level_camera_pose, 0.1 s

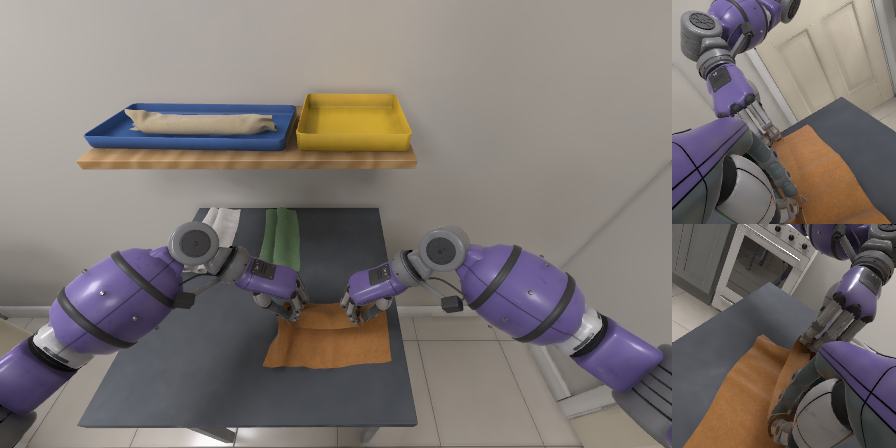R 55 500 239, -7 100 -6, -100 -7 0, 0, tips 16 45 121, 21 58 124, 4 57 124, -12 56 122. L -94 485 238, 15 98 -9, -99 15 -2, 0, tips 16 -42 123, 21 -56 125, 5 -55 124, -13 -52 122. Base. Head 0 45. Camera 560, 0 70 71, 100 0 0
R514625310493600494400493500000t500500500i500500500m500500500r500500500 L477621309515598491401515498000t500500500i500500500m500500500r500500500 B500500500 E500500

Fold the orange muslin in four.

R514625306493600493400493500000t500507497i500493498m500498499r500501500 L476623305512599492401512499000t501488495i499508497m500503499
